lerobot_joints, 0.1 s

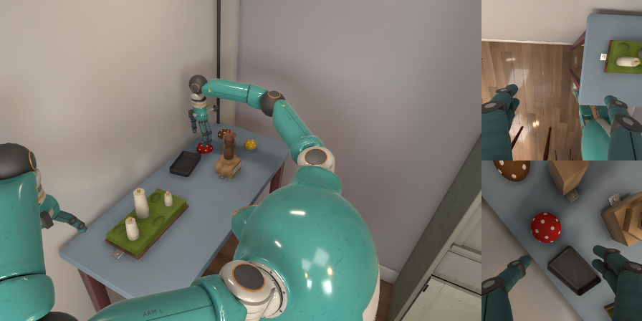R joints 97 68 -78 60 -80 92 42, 576 -406 104, -1 1 -100, -88 48 1, 94, tips 0 -56 146, 12 55 147, -12 55 147. L joints 111 86 -67 93 -68 112 -52, 432 349 280, 1 0 -100, 0 -100 0, 126, tips 0 75 145, 12 -74 147, -12 -74 147. Torso joints 469. Base. Camera -100 548 865, 36 -71 -61, -88 -48 5
{"right_j1.pos": 96.5, "right_j2.pos": 67.8, "right_j3.pos": -77.9, "right_j4.pos": 60.1, "right_j5.pos": -80.0, "right_j6.pos": 92.3, "right_j7.pos": 42.0, "right_grip.pos": 75, "right_thumb_x.pos": 0.0, "right_thumb_y.pos": -56.4, "right_thumb_z.pos": 145.8, "right_index_x.pos": 11.5, "right_index_y.pos": 55.1, "right_index_z.pos": 146.8, "right_middle_x.pos": -11.5, "right_middle_y.pos": 54.9, "right_middle_z.pos": 146.6, "left_j1.pos": 110.7, "left_j2.pos": 85.8, "left_j3.pos": -66.8, "left_j4.pos": 93.3, "left_j5.pos": -68.5, "left_j6.pos": 111.5, "left_j7.pos": -52.5, "left_grip.pos": 100, "left_thumb_x.pos": 0.0, "left_thumb_y.pos": 75.1, "left_thumb_z.pos": 145.4, "left_index_x.pos": 11.5, "left_index_y.pos": -74.1, "left_index_z.pos": 146.5, "left_middle_x.pos": -11.5, "left_middle_y.pos": -74.1, "left_middle_z.pos": 146.5, "t1.pos": 469.1, "forward.pos": 0.0, "left.pos": 0.0, "turn_left.pos": 0.0}

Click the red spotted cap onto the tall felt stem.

{"right_j1.pos": 94.3, "right_j2.pos": 65.9, "right_j3.pos": -78.1, "right_j4.pos": 50.8, "right_j5.pos": -80.9, "right_j6.pos": 90.7, "right_j7.pos": 34.0, "right_grip.pos": 75, "right_thumb_x.pos": 0.0, "right_thumb_y.pos": -57.0, "right_thumb_z.pos": 145.6, "right_index_x.pos": 11.5, "right_index_y.pos": 55.5, "right_index_z.pos": 146.8, "right_middle_x.pos": -11.5, "right_middle_y.pos": 55.3, "right_middle_z.pos": 146.6, "left_j1.pos": 110.7, "left_j2.pos": 85.8, "left_j3.pos": -66.8, "left_j4.pos": 93.2, "left_j5.pos": -68.5, "left_j6.pos": 111.5, "left_j7.pos": -52.5, "left_grip.pos": 100, "left_thumb_x.pos": 0.0, "left_thumb_y.pos": 75.1, "left_thumb_z.pos": 145.4, "left_index_x.pos": 11.5, "left_index_y.pos": -74.1, "left_index_z.pos": 146.5, "left_middle_x.pos": -11.5, "left_middle_y.pos": -74.1, "left_middle_z.pos": 146.5, "t1.pos": 469.0, "forward.pos": -0.1, "left.pos": 0.0, "turn_left.pos": 0.0}
